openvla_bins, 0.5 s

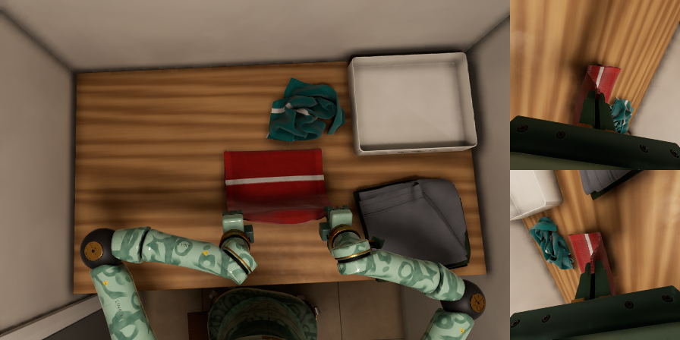R 193 110 1052, -8 -36 93, 5 93 36, 3. L -55 121 1044, -7 -35 93, -6 -93 -36, 3. Base. Camera 2025, 0 -14 -99

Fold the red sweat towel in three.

131 177 162 79 131 129 0 131 182 166 79 125 127 1 128 128 128
